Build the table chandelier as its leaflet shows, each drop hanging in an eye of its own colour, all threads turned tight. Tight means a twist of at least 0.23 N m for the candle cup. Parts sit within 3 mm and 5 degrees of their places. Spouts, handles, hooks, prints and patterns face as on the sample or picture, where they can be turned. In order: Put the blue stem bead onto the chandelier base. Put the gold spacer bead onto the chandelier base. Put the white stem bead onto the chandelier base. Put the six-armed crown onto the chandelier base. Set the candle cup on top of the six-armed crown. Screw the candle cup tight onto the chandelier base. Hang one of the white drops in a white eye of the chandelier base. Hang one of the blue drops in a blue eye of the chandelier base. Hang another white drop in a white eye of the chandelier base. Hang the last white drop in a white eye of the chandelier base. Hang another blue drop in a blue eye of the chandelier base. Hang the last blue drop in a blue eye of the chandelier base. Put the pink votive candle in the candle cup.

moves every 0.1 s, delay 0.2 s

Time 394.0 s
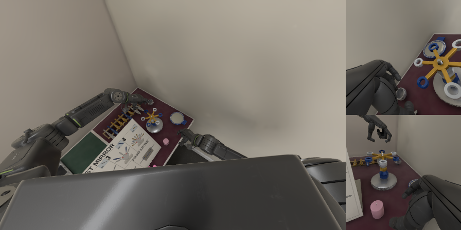C561 R509662299444582490482500598028t513511605i512567606m506536563r491534556l482533550e597608237 L451652348501600499420501440029t513489591i513432592m506463562r492466556l482467550e398588273 E495561

L487500509501474500500
L487500509501474501500e500502497
L487499510501474501500
L487499510500474501500
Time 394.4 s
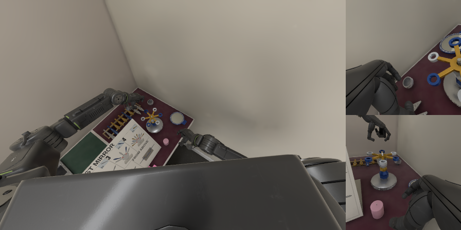C561 R509662299444582490482500598028t513511605i512567606m506536563r491534556l482533550e597608237 L446652352501600500443500418029t513489591i513432592m506463562r492466556l482467550e397588271 E495561

L487499510500474500500
L487499510500475500500
L488499511500477500500
L490500509500481501500
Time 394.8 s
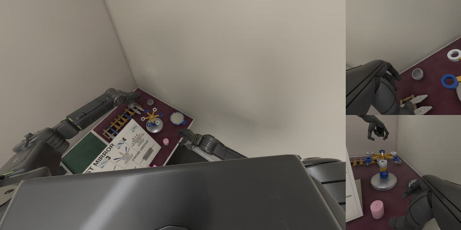C561 R509662299444582490482500598028t513511605i512567606m506536563r491534556l482533550e597608237 L442652355501600500467500405029t513489591i513432592m506463562r492466556l482467550e398590271 E495561

L492500507500486501500
L495499504501491501500
hold
hold
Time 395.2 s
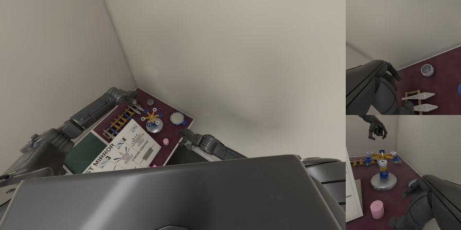C561 R509662299444582490482500598028t513511605i512567606m506536563r491534556l482533550e597608237 L439652358500600499485500401029t513489591i513432592m506463562r492466556l482467550e400592271 E495561

hold
hold
B501499500
B507494499
B519485498
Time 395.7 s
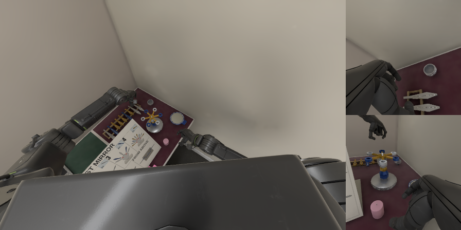C561 R509662299444582490482500598028t513511605i512567606m506536563r491534556l482533550e597608237 L438652359500600500490500401029t513489591i513432592m506463562r492466556l482467550e400593271 E495561

B531475497
L504502504499500500500 B538469497
B538468496
B533473497
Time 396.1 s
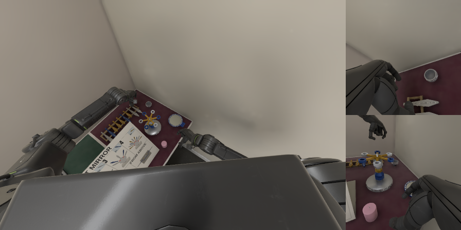C561 R510662301444583491482499598028t513511605i512567606m506536563r491534556l482533550e600608242 L439651360500600501490501401029t513489591i513432592m506463562r492466556l482467550e404593276 E495561

L498498496 B522482498
R496497493501500500500 B509493499
hold
hold
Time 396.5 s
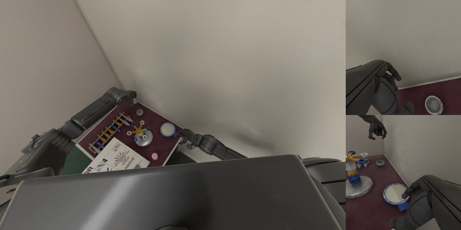C561 R508662298444582489482501598028t513511605i512567606m506537563r491534556l482533550e595608234 L438652357500600499490499401029t513489591i513432592m506463562r492466556l482467550e398592268 E495561

hold
hold
R503501503
hold
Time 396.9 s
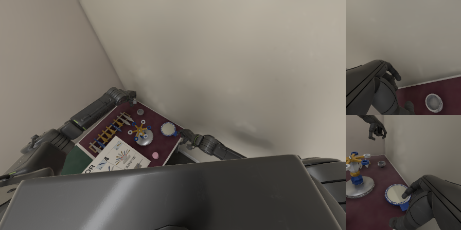C561 R509662300444582490482499598028t513511605i512567606m506537563r491534556l482533550e598608238 L439652359501600500490501401029t513489591i513432592m506463562r492466556l482467550e401593272 E495561

hold
hold
hold
hold
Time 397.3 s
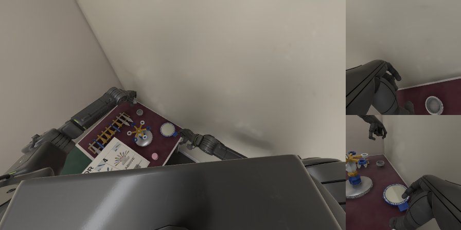C561 R509662299444582490482500598028t513511605i512567606m506537563r491534556l482533550e596608237 L438652359500600500490500401029t513489591i513432592m506463562r492466556l482467550e400592270 E495561

hold
hold
Lt501502504i500497505m499500505
Lt501508510i502490511m499495521
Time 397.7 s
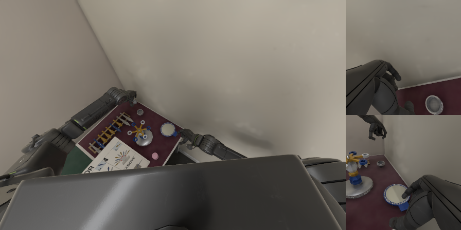C561 R509662299444582490482500598028t513511605i512567606m506537563r491534556l482533550e597608237 L438652359500600500490500401029t513489591i513432592m506463562r492466556l482467550e400593271 E495561

Lt501515512i504484512m499473538
Lt501518509i504486508m501452537
Lt501514503i504494503m503458523
Lt499507500i502500501m500471505
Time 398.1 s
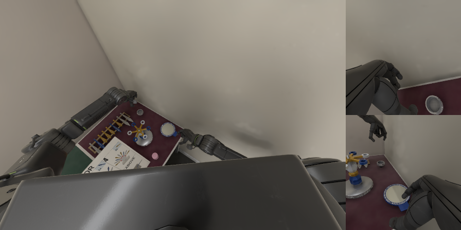C561 R509662299444582490482500598028t513511605i512567606m506537563r491534556l482533550e597608237 L438652359500600500490500401044t514497600i515420602m504459583r492466556l482467550e400593271 E495561

Li502498499m500486499
Li502497499
hold
L500501499t499498501i501507501m500505500
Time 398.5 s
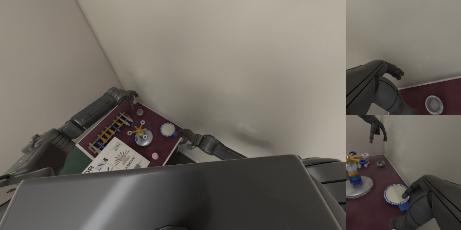C561 R509662299444582490482500598028t513511605i512567606m506537563r491534556l482533550e597608237 L438652359500600500490500401080t514510603i519413605m506415605r492466556l482467550e400593271 E495561

L500506498500502500500t499492501i500509501m500511500
L500513498500505500500t500489501i500508501m500512500
L500524498500509500500t500490500i500506500m500505500
L499533498500513500500t500499501i500502500
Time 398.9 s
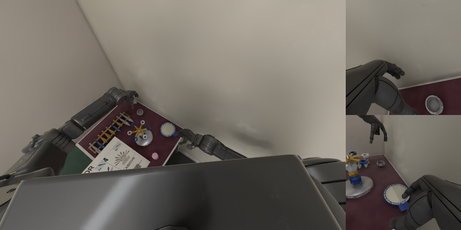C561 R509662299444582490482500598028t513511605i512567606m506537563r491534556l482533550e597608237 L438652359500600500489500401079t513508604i520417605m506416605r492466556l482467550e400593271 E495561

L500539499500516500500t500499500i500505500m500502500r500500499l500500499
L500540499501516500500t500503498i500501500m500502500r499500500l500500501
L500534500501513501500t500500499
L500526499501510501500t500499499l500500501
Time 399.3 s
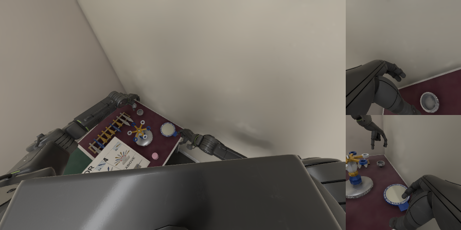C561 R509662299444582490482500598028t513511605i512567606m506537563r491534556l482533550e597608237 L438662359500600499477499403066t513501606i520422605m506422605r492466555l482467550e402594272 E495561

L500516499t499500500i500501500
Lt500495501i500503501m500503500r501500499l500500499
Lt500498500i500500501m499500500r501500500
Lt500496500i500501500m500501500
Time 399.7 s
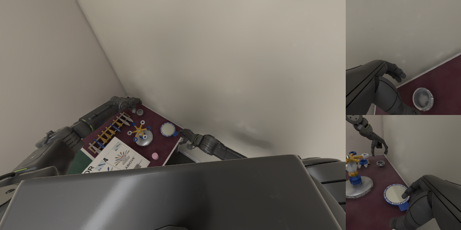C561 R509662299444582490482500598028t513511605i512567606m506537563r491534556l482533550e597608237 L438671359500600500465500406064t513500605i520423605m506423605r491466556l482467550e406595274 E495561

Lt500493500i500503500m500503500r500500498l501500499
Lt500490500i500506500m500505500l501500498
L500501499t500502500i500498500m500498500r500500501l500500501
L500506499l500500501
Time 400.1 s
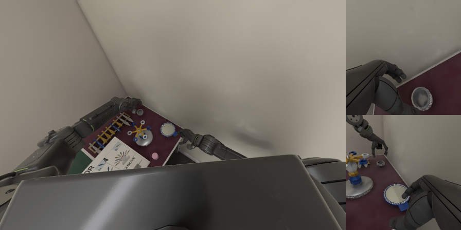C561 R509662299444582490482500598028t513511605i512567606m506537563r491534556l482533550e597608237 L438672359500600500464500407058t513496605i520426606m505425605r492466555l482467549e407595274 E495561

L500513498r500500502
L501519498
L502522498500500499500
L501523498
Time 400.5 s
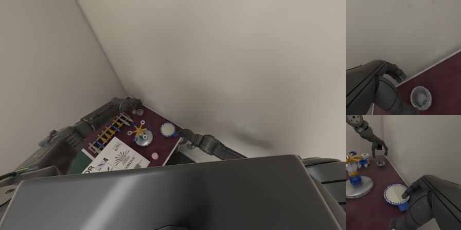C561 R509662299444582490482500598028t513511605i512567606m506537563r491534556l482533550e597608237 L438673359500600500465500406059t512496605i520425606m505424605r492466556l482467550e408596274 E495561

L501521499
L500519499
L500516499
L500510499
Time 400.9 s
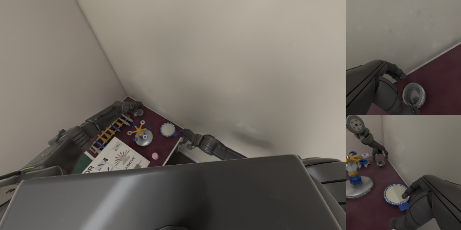C561 R509662299444582490482500598028t513511605i512567606m506537563r491534556l482533550e597608237 L439681358501600500465500407061t513498605i520424606m505423605r492466556l482467550e412598276 E495561

hold
hold
L500500499
hold
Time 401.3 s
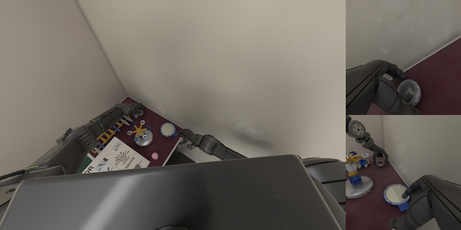C561 R509662299444582490482500598028t513511605i512567606m506537563r491534556l482533550e597608237 L439685358501600500465500407061t513498605i520424606m505423605r492466556l482467550e416599277 E495561

hold
Rt500497500i501503500 Lt500499500i500502500m500503500
Rt500491500i501509500 Lt500498500i500503500m500505500
Rt500487500i500514500 Li500503500m500505500
Lt500498500i500503500m500505500
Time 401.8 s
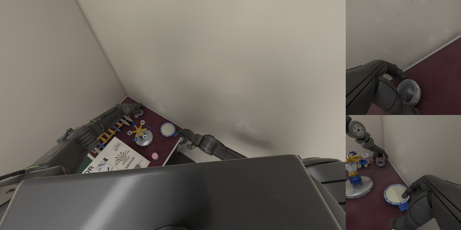C561 R509662299444582490482500598029t513511605i512568606m506537563r491534556l482533550e597608237 L439685358501600500465500406061t513498605i520424606m505424605r492466556l482467550e416599277 E495561

Lt500497500i500504500m500505500
Lm500505500
Li500504500m500505500
Lt500497500i500504500m500505500
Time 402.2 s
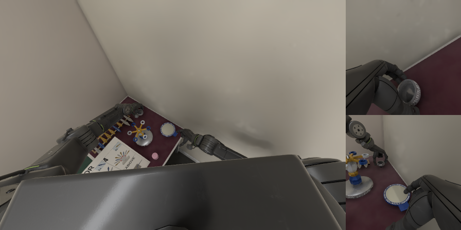C561 R509662299444582490482500598048t513498605i512581606m506537563r491534556l482533550e597608237 L439685358501600500465500406052t513495605i520429606m505431605r492466556l482467550e416599277 E495561

Li500504500m500505500
Li500505500m500505500
Lt500497500i500505500m500505500
Li500506500m500500499
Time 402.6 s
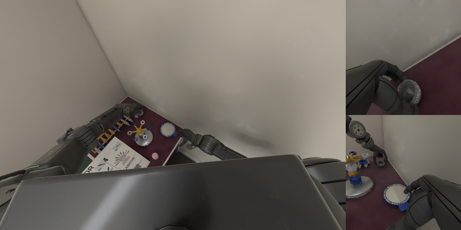C561 R509662299444582490482500598049t513498605i512582606m506537563r491534556l482533550e597608237 L439685358501600500465500406045t513492605i520433606m505436605r492466556l482467550e416599277 E495561

Lt500502500i500506500m500499500
Lt500501500i500501500m500501500
Lt500494499i500503499m500505499r500500499
Lt501485498i499505498m500507498r500500497l500500498
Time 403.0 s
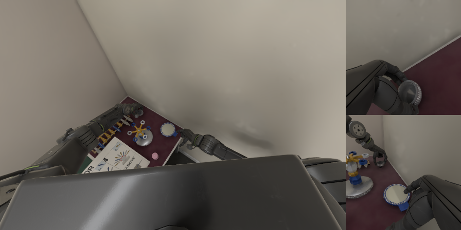C561 R509662299444582490482500598049t513498605i512582606m506537563r491534556l482533550e597608237 L439685358501600500465500406042t513492605i520438606m505437605r492466556l482467550e416599277 E495561

R499500499 L500497499t501483498i499507498m500507498l501500498
R492502501500500501500 L501491498m500507498
R484504502500500502500 L501481497t501484498i499509499m500509498r500500498l501499498
R470509506499500505500 L501467492500498500500r500500498
